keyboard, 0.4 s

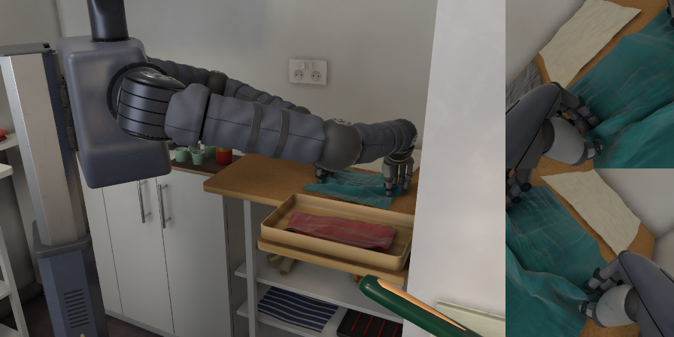R 347 545 1164, 0 100 2, 29 -2 96, 3, tips 15 39 125, 21 55 126, 3 59 127, -13 55 122, -27 57 109. L 189 545 1266, 1 100 1, -65 1 -76, 17, tips 14 -29 125, 21 -61 126, 4 -61 125, -13 -59 122, -28 -60 110. Base. Camera 1421, -1 37 93, 100 3 0

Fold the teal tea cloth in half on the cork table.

R> x3 L> x17 index 0 7 -3 middle 1 6 -2 ring 1 3 0 B 0 0 -0.1
